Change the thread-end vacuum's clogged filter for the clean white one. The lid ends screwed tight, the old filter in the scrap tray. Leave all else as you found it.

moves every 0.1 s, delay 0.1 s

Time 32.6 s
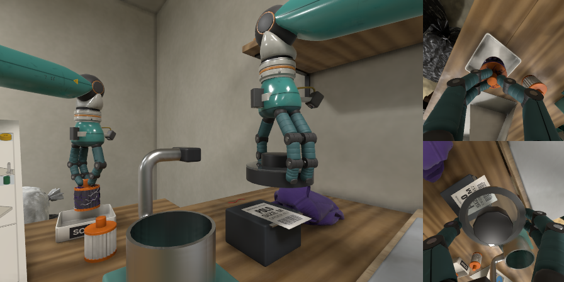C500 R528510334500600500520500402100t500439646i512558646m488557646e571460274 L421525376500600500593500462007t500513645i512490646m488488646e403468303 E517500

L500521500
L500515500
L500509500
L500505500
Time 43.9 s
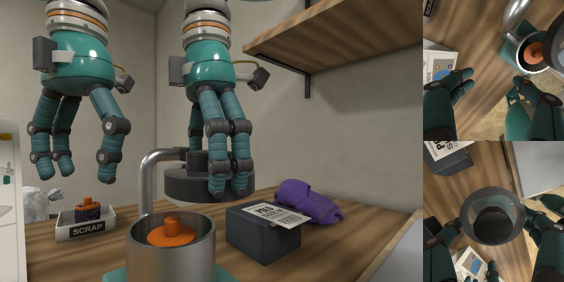C500 R497508309500600501535501406100t500439646i512558646m488557646e562457275 L459506308500600500593500463069t500543646i512457647m488457647e386453288 E517500

R485521496 L453492501
R494521499500499501500 L463495501
R498516500 L472498501
R500509501 L483500501
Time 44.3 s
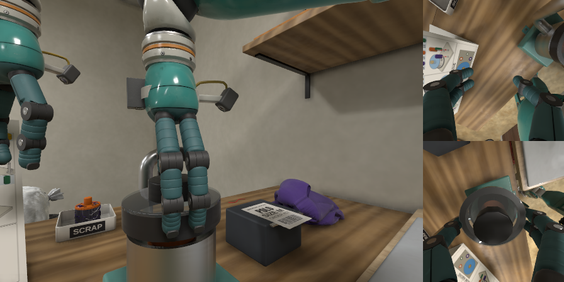C500 R488516306500600500538500407100t500439646i512558646m488557646e556461277 L439502308501600500593500462069t500543646i512457647m488457647e374451271 E517500

R500504500 L491501501
R500503500 L496501501
hold
hold
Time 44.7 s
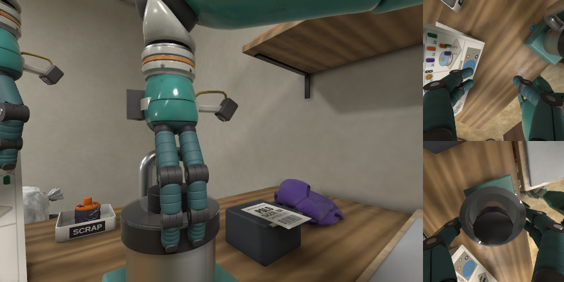C500 R488518306499600500538500407100t500439645i512558646m488557646e556463277 L434503308500600500593500462069t500544646i512457647m488457647e371451267 E517500

Rt500525501i500475501m500476501
R500502500501501500500 L500500500
R500502500502503500500
R500502500502507500500e502496499
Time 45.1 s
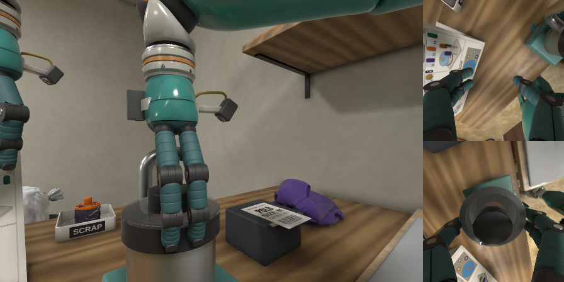C500 R488518306500600499537499407101t500439645i512557646m488557646e556463277 L434503308500600500593500462069t500544646i512457647m488457647e371451267 E517500

R500502500502514500500
R500502500502522501500
R501501501502533501500
R501501501502542501500
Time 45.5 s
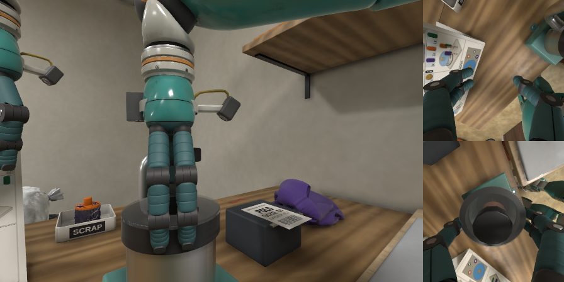C500 R488518306500600499518499402101t500439645i512557646m488557646e556462277 L434503308500600500593500462069t500544646i512457647m488457647e371451267 E517500

R501501500503549500500e502494499
R502501500503554500500
R502501500503557500500
R502501500503558500500e500492499
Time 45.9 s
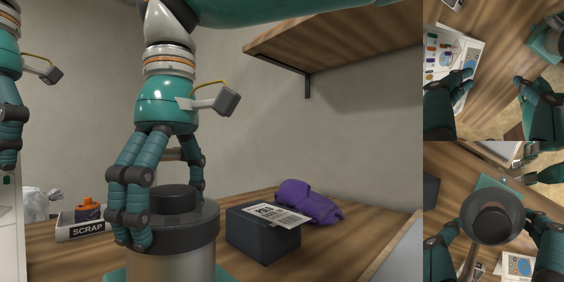C500 R488518306499600498450498413101t500439645i512557646m488557646e556460276 L434503308500600500593500462069t500544646i512457647m488457647e371451267 E517500

R502501499502558499500
R502501499502558499500
R502501499502558499500e499491498
R502501498501558498500
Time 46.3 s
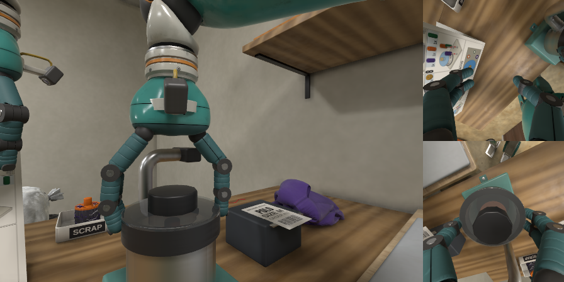C500 R488518306498600499402497481101t500439645i512557646m488557646e557459276 L434503308500600500593500462069t500544646i512457647m488457647e371451267 E517500

R502501498500558498500
R502501497500558499500e497490498
R502501497500558499500
R501501497500558499500
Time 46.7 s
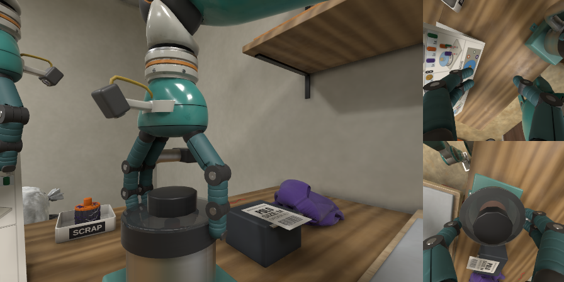C500 R488519306498600500422498563101t500439646i512558646m488557646e556455275 L434503308500600500593500462069t500544646i512457647m488457647e371451267 E517500

R501501497500558500500e496491499
R500501497500558500500
R500500498500558500500
R499500498500558501500e495489497
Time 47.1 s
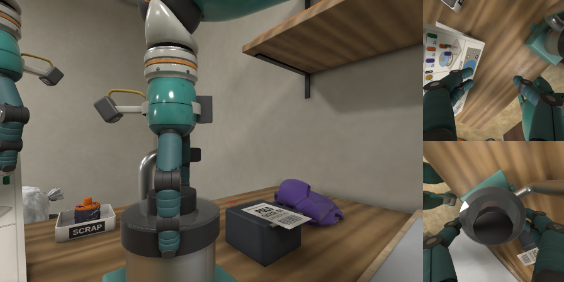C500 R488519306499600501497499600100t500439645i512558646m488557646e555451274 L434503308500600500593500462069t500544646i512457647m488457647e371451267 E517500

R499500498500558501500
R499500499500558501500
R499500499501555501500e495490497
R499500500501550501500t500519501i500481501m500482501
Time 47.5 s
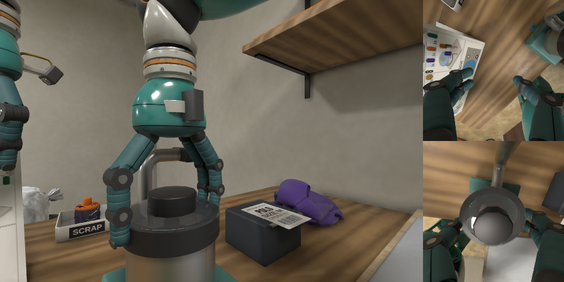C500 R488519306500600500574500567100t500439645i512557646m488557646e554447273 L434503308500600500593500463069t500544646i512457647m488457647e371451267 E517500

R499500500501540501500t500506501i500494501m500494501
R499500500500529501500t500499500i500501500m500501500
R499500501500513501500t500498500i500502500m500502500e498495498
R499500501500497500500t500497500i500503500m500503500
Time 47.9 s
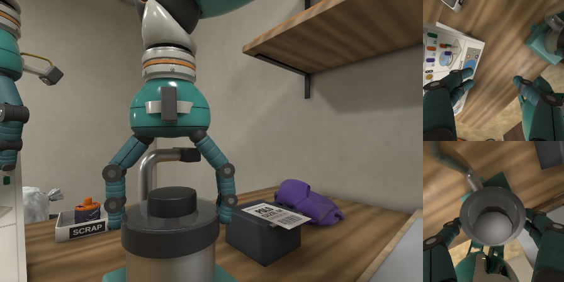C500 R488519306500600500599500513103t500438645i512559646m488558646e552444272 L434503308500600500593500462069t500544646i512457647m488457647e371451267 E517500

R500500500500480500500t500496500i500503500m500503500
R500500500499467500500t500492500i500510500m500510500
R501500500499457499500t500494500i500508500m500508500
R500500499499449499500t500497500i500505500e503508503
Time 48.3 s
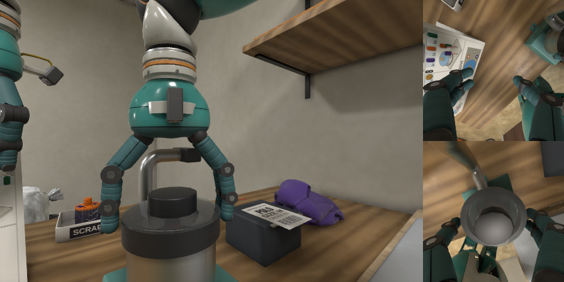C500 R488519306499600500593501537114t500432645i512565646m488564646e553445272 L434503308500600500593500462069t500544646i512457647m488457647e371451267 E517500

R500501499499444499500
R501500499499443499500i500499500
R501500500499443499500e503509502
R501500500499443499500
